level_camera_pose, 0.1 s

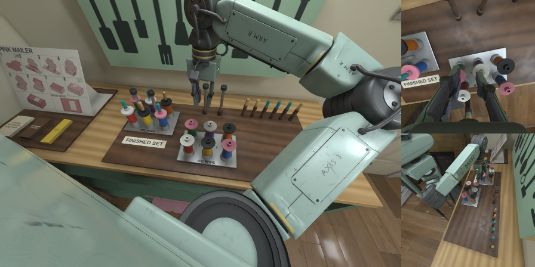R 9 302 384, 0 100 0, 94 0 -34, 30. Base. Head 26 52. Camera 514, 0 79 62, 100 0 0
R502576346500600500594500466030 B500500500 E500500

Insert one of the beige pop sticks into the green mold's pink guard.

R513577353500600500589500455030
